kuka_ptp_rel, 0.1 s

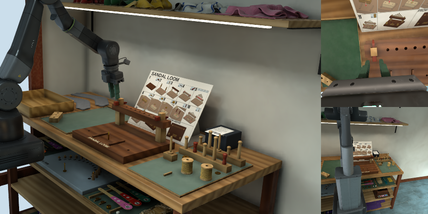R joints -1 32 90 0 48 0, 562 -59 179, 17 0 -99, 1 -100 0, 28. Torso joints 480. Base. Camera -520 -1515 626, 66 70 -26, 73 -68 5

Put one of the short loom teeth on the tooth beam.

PTP_REL {A1 -0.01, A2 -0.69, A3 -0.27, A4 0.00, A5 0.90, A6 0.01}
